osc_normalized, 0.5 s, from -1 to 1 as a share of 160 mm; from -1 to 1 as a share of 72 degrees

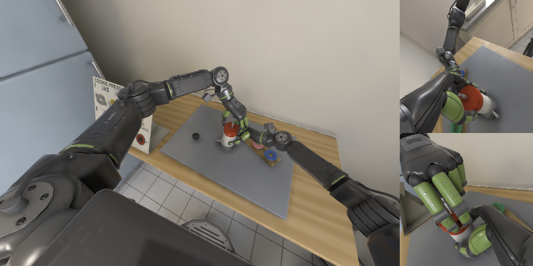R 530 57 75, -38 76 -53, 90 44 0, 52, tips 18 12 125, 23 79 125, 6 79 124, -10 43 56, -22 42 51. L 528 58 148, -1 0 -100, 22 98 0, 59, tips 16 -9 125, 24 -84 125, 5 -84 125, -10 -43 56, -22 -42 51. Base. Camera 97 31 586, 60 25 -76, 39 -92 0

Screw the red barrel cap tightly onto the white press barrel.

[-0.001, -0.003, 0.001, 0.000, 0.000, 0.000, 0.24, -0.012, 0.000, 0.000, 0.000, 0.000, 0.000, 0.000, 0.000, 0.000, 0.000, 0.000, 0.000, 0.000, 0.000, 0.000, 0.005, 0.000, 0.001, 0.007, 0.000, 0.309, -0.45, 0.065, 0.292, 0.063, 0.002, -0.154, 0.013, -0.007, -0.156, 0.033, 0.000, 0.000, 0.000, 0.000, 0.000, 0.000, 0.000, 0.000, 0.000]
